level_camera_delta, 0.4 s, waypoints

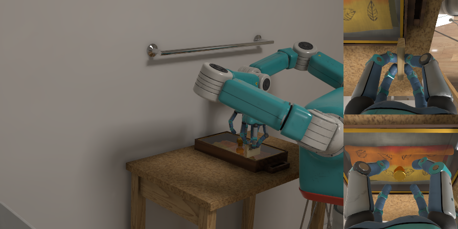R 290 579 1891, -2 100 -1, -7 -1 -100, 56, tips 0 -35 123, 34 0 123, 0 35 123, -35 0 123. L 297 567 1713, 1 100 -1, 100 -1 -6, 13, tips 0 13 122, 13 0 123, 0 -13 123, -14 0 123. Base. Camera 672, 1 27 96, 100 -3 0

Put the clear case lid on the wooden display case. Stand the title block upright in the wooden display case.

R577482550500500500502t500499500i502500500m500501500r499500500 L558514525500500500487t500475482i463501468m500535468r536501468 B500500500
